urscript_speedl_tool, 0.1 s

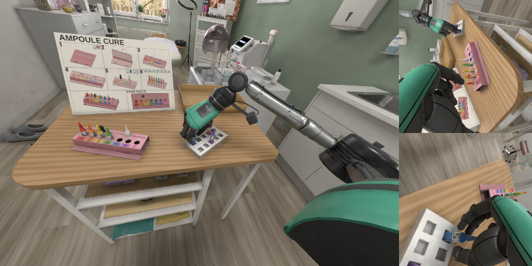R 22 323 365, -12 94 32, -82 9 -57, 24, tips 15 27 125, 24 66 125, 6 66 126, -10 41 66, -21 39 59. L -484 190 133, -11 78 62, -98 1 -18, 61, tips 15 5 124, 15 -99 126, 6 -44 74, -10 -40 66, -21 -39 60. Base. Head -30 28. Camera 1198, 8 65 76, 99 -12 0

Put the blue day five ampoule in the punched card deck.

speedl(in_tool([0.000, 0.000, 0.000, 0.00, 0.00, 0.00]), a=5) # right
rq_move(191) # right
set_thumb([0.000, 0.000, 0.000]) # right
set_index([0.000, 0.000, 0.000]) # right
set_middle([0.000, 0.000, 0.000]) # right
set_ring([0.000, 0.000, 0.000]) # right
set_little([0.000, 0.000, 0.000]) # right
speedl(in_tool([0.000, 0.000, 0.000, 0.00, 0.00, 0.00]), a=5) # left
rq_move(92) # left
set_thumb([0.000, 0.000, 0.000]) # left
set_index([0.000, 0.000, 0.000]) # left
set_middle([0.000, 0.000, 0.000]) # left
set_ring([0.000, 0.000, 0.000]) # left
set_little([0.000, 0.000, 0.000]) # left
set_base([0.000, 0.000, 0.00])
set_head([0.00, 0.00])
